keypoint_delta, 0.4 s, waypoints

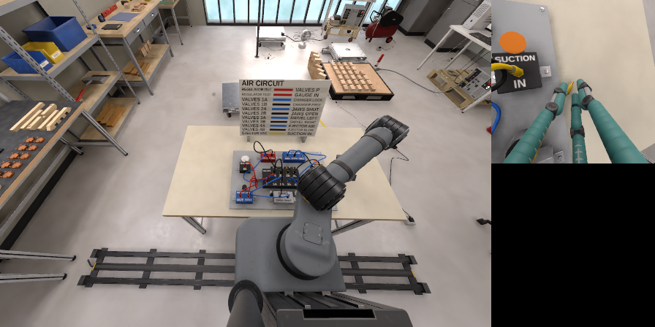R 540 878 475, 34 86 39, 72 -50 48, 25. Base. Head 0 57. Camera 911, 0 84 54, 100 0 0

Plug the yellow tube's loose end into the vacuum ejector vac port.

R497512499499502497499503498 B500500500
